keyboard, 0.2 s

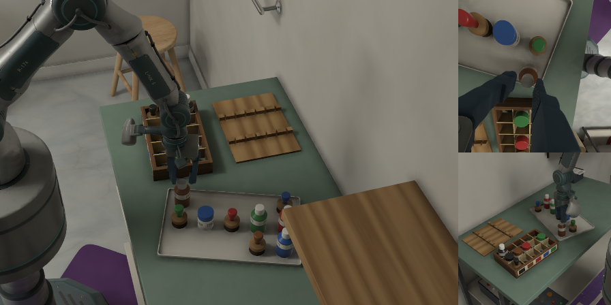R -97 1320 1187, 0 100 0, -100 0 3, 34. Base. Camera 1432, 3 72 70, 100 -4 0

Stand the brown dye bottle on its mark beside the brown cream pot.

> f11 w1
